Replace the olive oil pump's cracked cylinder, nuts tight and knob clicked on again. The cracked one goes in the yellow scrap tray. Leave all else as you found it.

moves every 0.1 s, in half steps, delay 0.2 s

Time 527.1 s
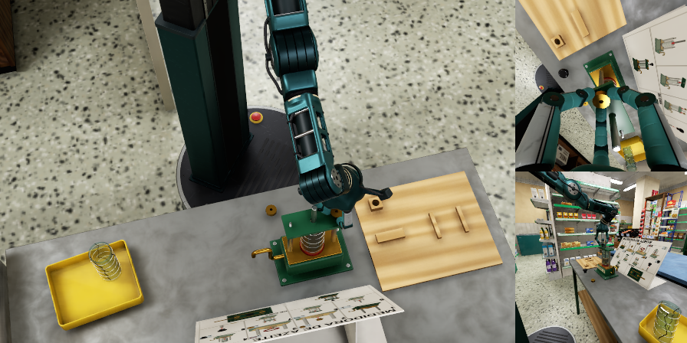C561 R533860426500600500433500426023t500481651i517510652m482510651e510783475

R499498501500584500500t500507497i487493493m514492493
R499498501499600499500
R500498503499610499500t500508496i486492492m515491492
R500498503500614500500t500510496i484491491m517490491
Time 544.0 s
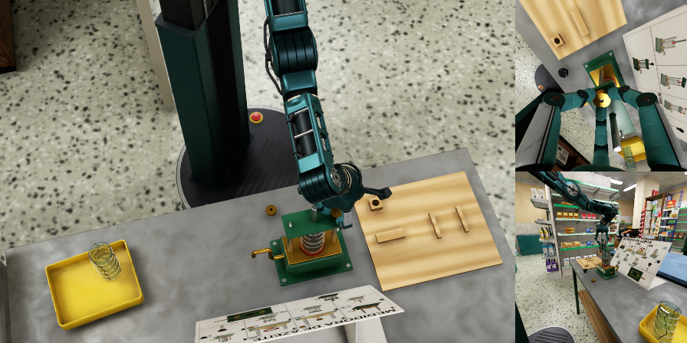C561 R533861427500600500433500426022t500482651i518510651m484509651e510785476

R499498501500606500500t500507497i487493493m513492493
R500498503500612500500t500509496i485491492m515492492
R500500503499614499500t500511495i483490491m516491491
R500498503499594499500t500506497i490495495m509495495
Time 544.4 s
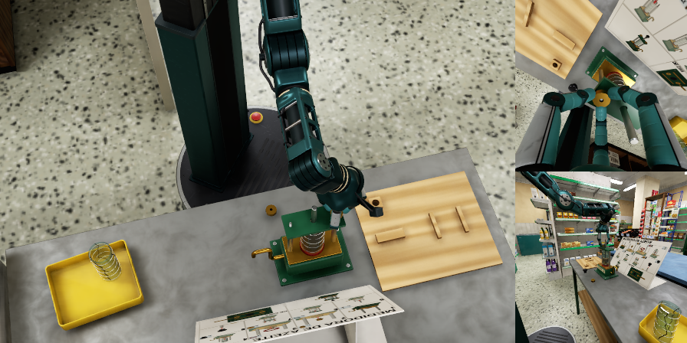C561 R533861426499600501401499487022t500481651i518510651m484509651e506802491

R500498503497550500500t500501500i499500500m501500500
R500500503499494501500t500499500i501500500m499501500
R500500503499438501500t500499500
R499500501501402501500
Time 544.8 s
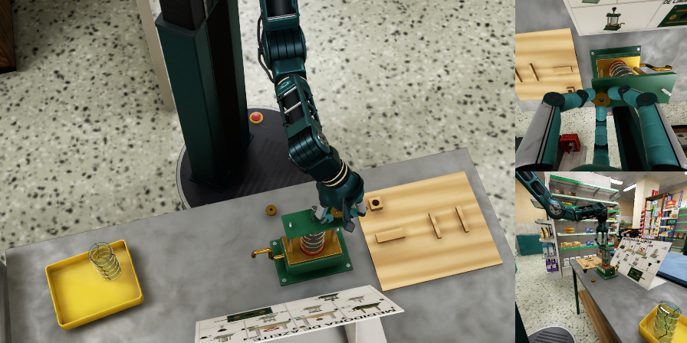C561 R533860426500600500407500538024t500481651i519511652m483510652e505808498

R499500499500386500500
R500498497501388499500
R501498499501396499500
R503498500500408500500t500497501i501501500m500500501
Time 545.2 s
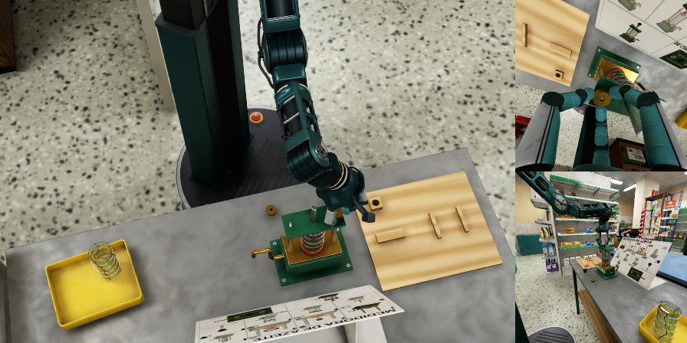C561 R533861427500600499405499469026t500479651i520511652m483510651e507796485

R501498501500444500500t500501500i498499499m502499499
Rt500506498i490494496m509495496
R500500500500498500500t500513495i483490492m517490491
R500500500500504500500t500512494i483490491m518490490
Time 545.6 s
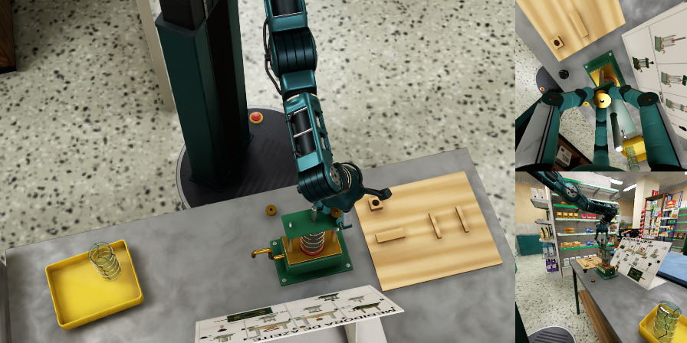C561 R533860427500600500433500426026t500479652i519511651m482510652e510785476

R500500500500536500500t500506497i489494494m511494494
R500498500500574500500i489494495
R500498500500598500500m511494494
R500500500500608500500t500508497i487493493m513492493
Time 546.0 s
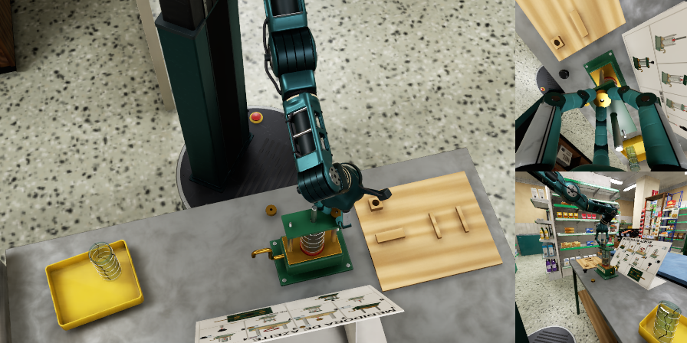C561 R533861427500600500422500438022t500482650i517510651m484510651e508792481

R499500501500614500500t500509496i485491492m515491492
R499498501500616500500
R499498501499586499500t500505498i492496497m507496497
Rt500500499i500500501m499500500
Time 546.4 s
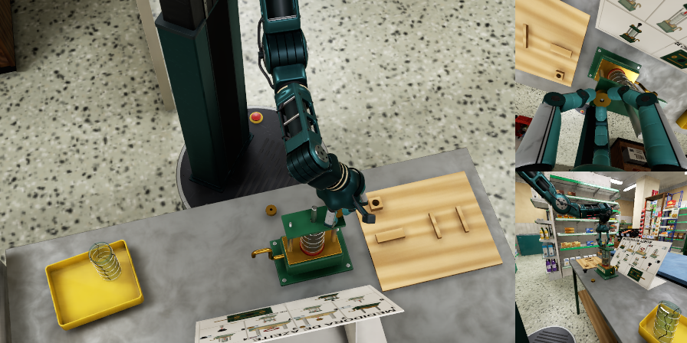C561 R533861427500600501401500512021t500482651i517510651m484509651e505806495

R499500501499480501500t500499500i501500500m499501500
R499500501500428503500
R499500501501396501500
R500500500501386499500
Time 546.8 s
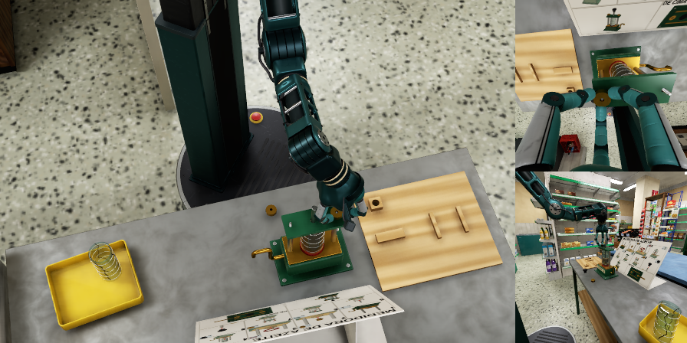C561 R533860427500600500403500525025t500480651i519511652m482510652e505805495

R500500500501390499500
R500500500500398500500
R501498501500414500500t500497501i498499501m498501501
R501496501500452500500
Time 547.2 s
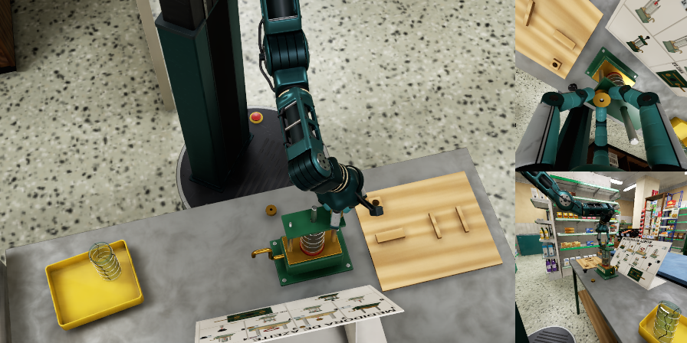C561 R533861427500600500410500457025t500480651i519511652m482510651e507796484

Rt500501500i496498499m504498499
R501500501500498500500t500509497i489493494m512493494
R500500500500510500500t500515494i482490489m518489490
R501500501500544500500
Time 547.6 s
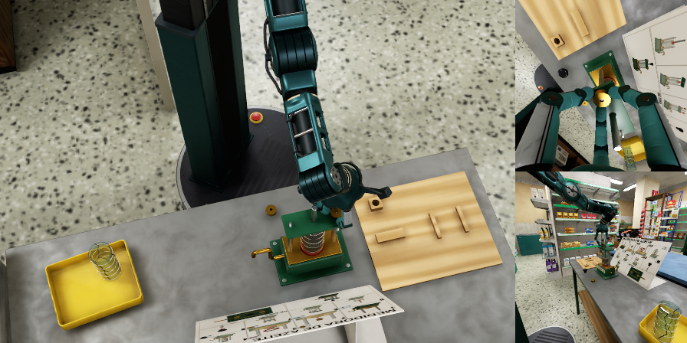C561 R533860427500600499433499426026t500479652i519511653m482510652e510786477

R500500503500580500500t500510495
R500498503500600500500i484491491
R500498503500610500500
R500500503500614500500
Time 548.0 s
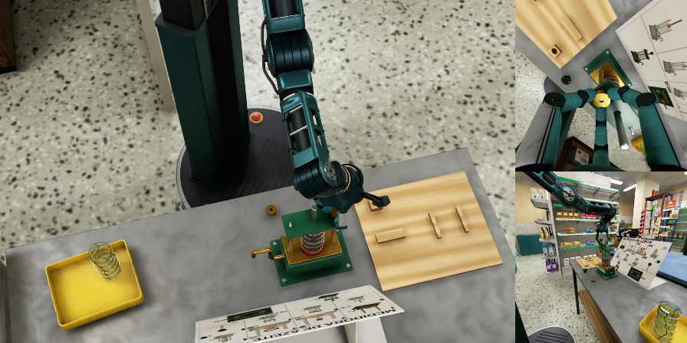C561 R533861426499600500415499448022t500482651i517510651m483510651e508793482

R500498503499612499500
R500498503499578499500
R500498503499534499500
hold
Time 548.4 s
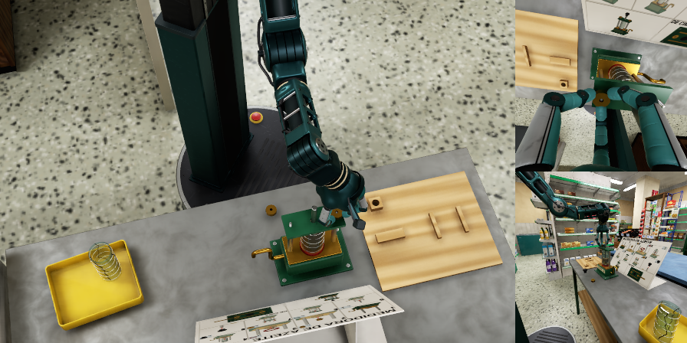C561 R533861426500600500405500532022t500482651i517510651m484509651e505807498

hold
Rt500509496i486492493m513493493
R500498503499492501500t500504498i494497497m506497497
R500500503499454501500t500499500i501500500m499500500
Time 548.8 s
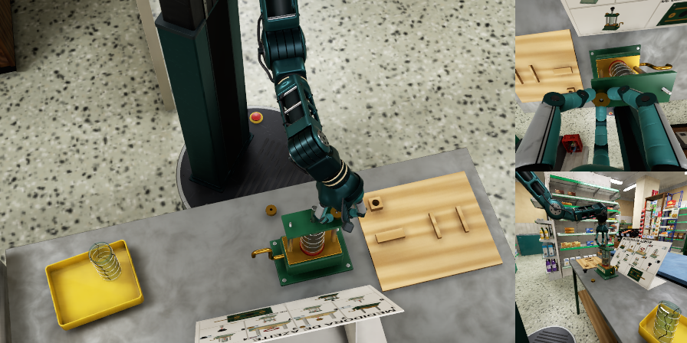C561 R533861426500600500408500539022t500481651i517510651m484509651e505808498

R500500503500412500500
R499500501501390501500
R500500500501386501500
R501498499501392499500
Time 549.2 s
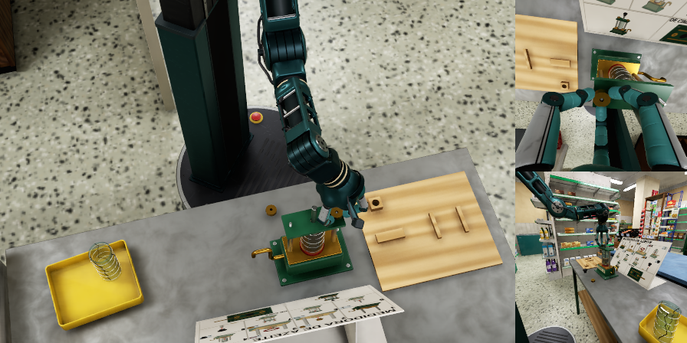C561 R533861427500600499400500498025t500479651i520511652m483510651e506802490

R501498499501400499500t500498501i501501500m498501501
R501496501501428499500
Rt500504499i493496498m506496498
Rt500510496i486492493m514492493
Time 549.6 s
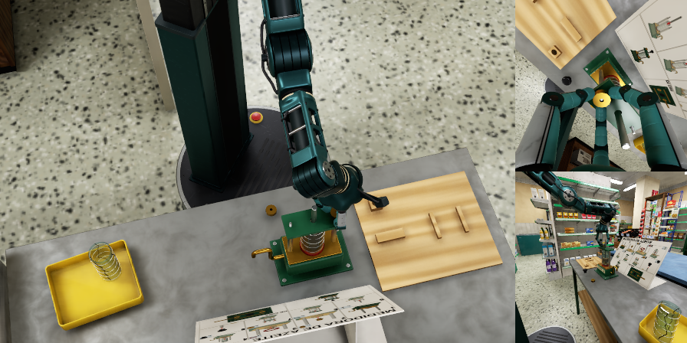C561 R533861426500600499423500436026t500479651i520511652m482510651e509790479

R500500500500500500500t500514494i482489491m518490490
R500500500500522500500t500509496i486492493m514492492
R500500500499560501500t500506498i489494495m511494495
R500500500499590501500t500506497m511494494
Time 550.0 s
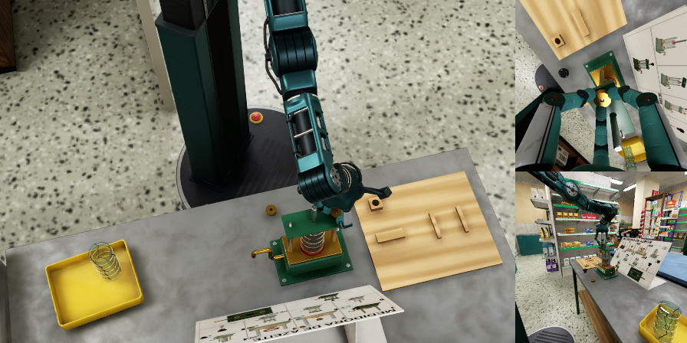C561 R533860427500600500433500426021t500482651i517510651m484509651e509786477

R499500501500606500500t500508496i487493493m513492493
R499500501500612500500t500510495i485491492m515491491
R499500501500616500500i484491491m516491491
R499500501499602499500t500507497i489494495m511494495
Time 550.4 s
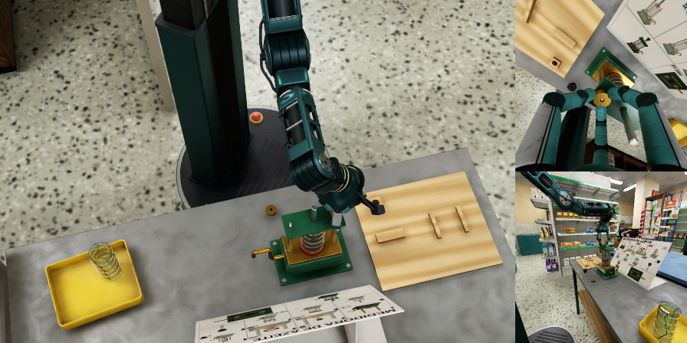C561 R533860427499600500404499472022t500481651i517510651m484509651e506798487

R497498503499560499500t500501499i497499499m502499499
R497500503499506499500t500499500i501500500m499500500
R497500503499448501500t500499500
R499500501499406501500
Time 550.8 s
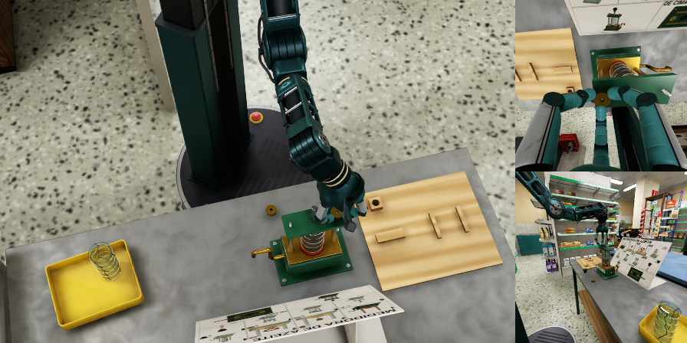C561 R533860426500600500407500538022t500481651i518510651m484509651e505808498

R500500500500388500500
R501500499501388499500
R501500499503394500500
R500498500500404500500t500497501i501501501m499501501
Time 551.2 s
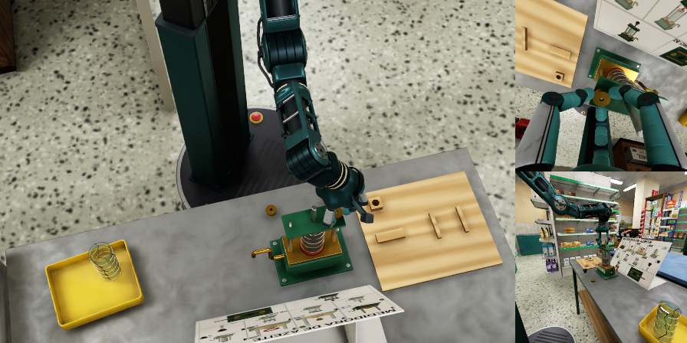C561 R533861427500600499404499474026t500479651i520511652m483510651e506797486

R501496501500436500500t500502500i496498499m503498499
Rt500507497i489494495m511494495
Rt500514494i482490490m518490490
hold
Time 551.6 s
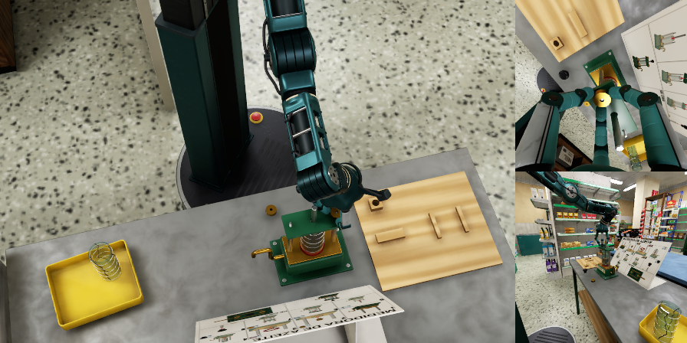C561 R533861427500600500433500426026t500479651i519511652m482510652e510785476

R501498501500530500500
R501498501500568500500
R501498501499592499500
R500498500499606499500
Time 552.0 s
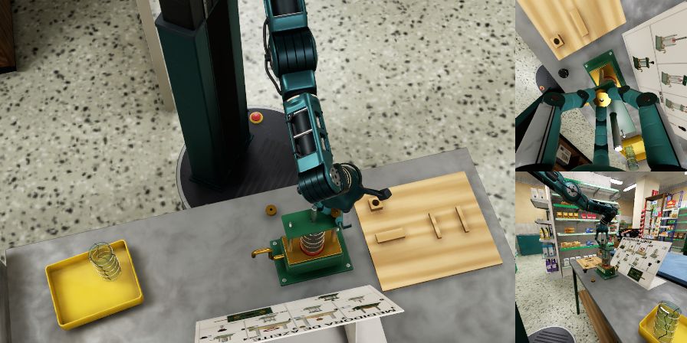C561 R533861427500600500428500431022t500482650i518510651m484509651e509787478

R500498500500612500500
R500498500500616500500
R501498501499594499500t500505498i491495496m509495496
R500498503499548499500t500501500i499499500m501499500
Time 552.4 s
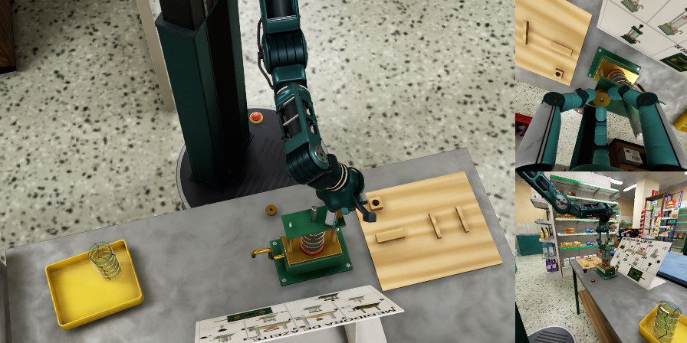C561 R533861427500600501400500507022t500482650i518510651m484509651e505805495

R499498501500492500500t500499500i501500500m499500500
R499500501500438503500
R500500500499402501500
R500502500500386500500
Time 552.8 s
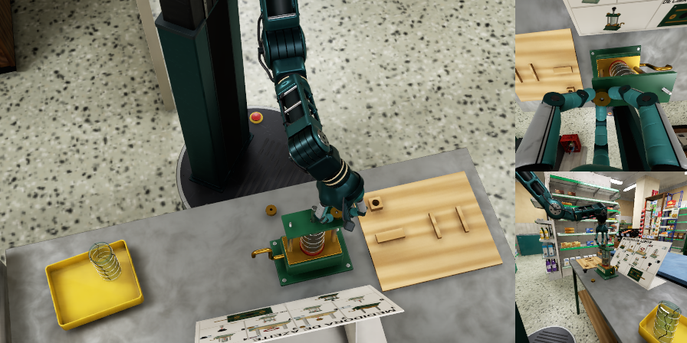C561 R533860427500600500406500534024t500480651i519511652m483510652e505807497

R500500500501388499500t500502499
R500498500503396500500
R500498500501408501500t500497502i502501501m498501501
R501498501500444500500t500502500i495497498m505497498
